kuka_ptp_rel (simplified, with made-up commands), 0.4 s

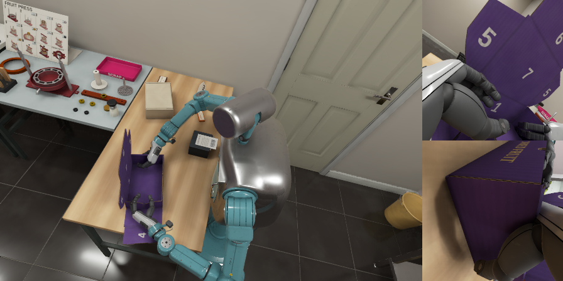R joints 57 46 -70 116 41 -38 -42, 520 -83 28, 72 6 -69, -13 99 -4, 24, tips 15 22 124, 21 61 126, 4 63 125. L joints -2 33 -12 115 116 -21 -4, 448 125 85, 15 -99 -6, -98 -15 -11, 30, tips 13 -24 124, 21 -69 125, 5 -69 126. Torso joints 225. Base. Camera 283 551 1070, -8 -63 -77, -98 -8 16

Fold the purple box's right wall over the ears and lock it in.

R: PTP_REL {A1 0.40, A2 0.12, A3 0.34, A4 0.62, A5 0.52, A6 -0.75, A7 0.01}
R: GRIP(17.4)
R: SET_index({index_x 0.0, index_y -7.2, index_z -0.1})
R: SET_middle({middle_x 0.0, middle_y -4.8, middle_z 0.1})
L: PTP_REL {A1 -0.10, A2 -0.11, A3 0.09, A4 -0.04, A5 0.06, A6 -0.12, A7 -0.17}
L: GRIP(30.7)
L: SET_middle({middle_x -0.7, middle_y -0.2, middle_z -1.0})
